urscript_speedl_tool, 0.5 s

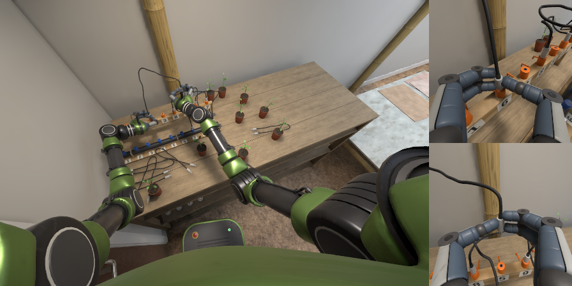R -171 568 666, -22 5 97, 97 -8 22, 5, tips 0 -11 128, 12 11 130, -12 11 132. L -347 688 591, 24 30 92, 95 14 -29, 4, tips 0 9 126, 12 -11 130, -12 -12 129. Base. Camera 1708, 0 86 51, 100 0 0

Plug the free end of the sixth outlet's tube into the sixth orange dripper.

speedl(in_tool([0.001, 0.001, -0.002, 0.00, 0.00, 0.00]), a=5) # right
rq_move(255) # right
set_thumb([0.000, 0.000, 0.000]) # right
set_index([0.000, 0.000, 0.000]) # right
set_middle([0.000, 0.000, 0.000]) # right
speedl(in_tool([0.005, 0.001, -0.003, 0.00, 0.00, 0.00]), a=5) # left
rq_move(255) # left
set_thumb([0.000, 0.000, 0.000]) # left
set_index([0.000, 0.000, 0.000]) # left
set_middle([0.000, 0.000, 0.000]) # left
set_base([0.000, 0.000, 0.000])
